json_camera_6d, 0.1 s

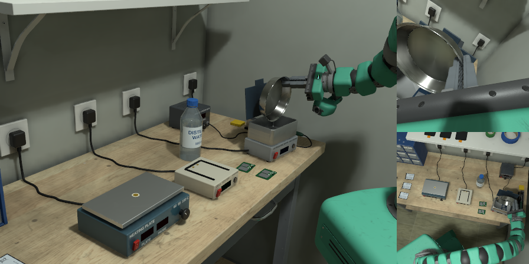R 283 -160 1340, -88 -5 48, 29 -86 43, 5. Camera 1402, 5 -93 -36
{"arm": {"position": [0.283, -0.160, 1.340], "rotation": [-0.390, -0.513, -0.764, 0.285, -0.857, 0.430], "gripper": 0.005}}

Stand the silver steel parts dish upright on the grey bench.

{"arm": {"position": [0.282, -0.175, 1.323], "rotation": [-0.480, -0.447, -0.755, 0.193, -0.893, 0.406], "gripper": 0.000}}
